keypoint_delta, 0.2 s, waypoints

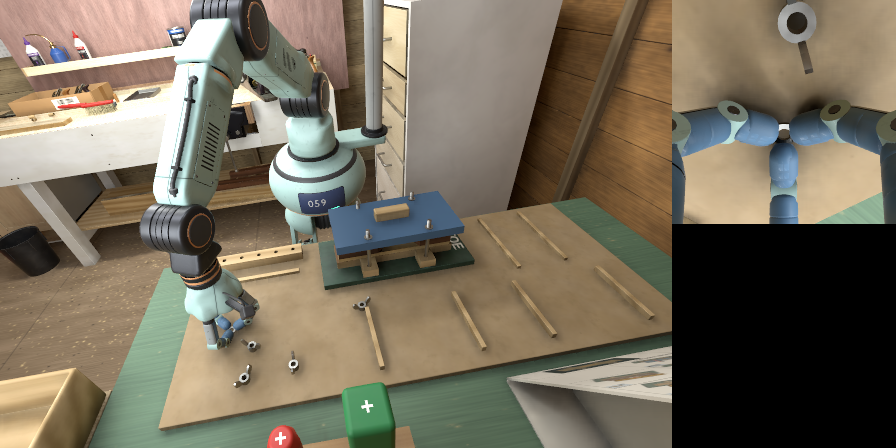R -254 511 359, 0 100 0, -90 0 -44, 10, tips 0 -13 132, 11 6 133, -12 7 132. Base. Camera 522, -7 61 79, 99 11 0

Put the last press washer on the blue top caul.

R501493501490500495508500504t500503497i495497496m505497496 B500500500
